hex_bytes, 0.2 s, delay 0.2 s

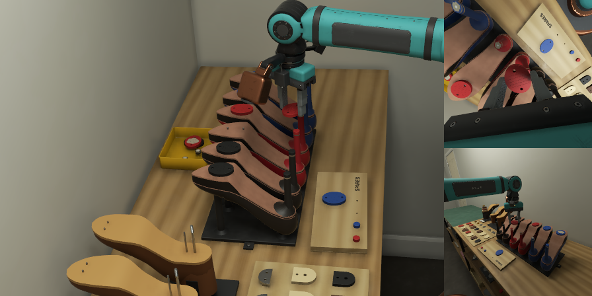R 96 926 1566, 1 100 0, 72 -1 -70, 46. Base. Camera 1174, -5 55 83, 100 8 0

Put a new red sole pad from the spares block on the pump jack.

6B875980B7F680CAD4AAD800800800
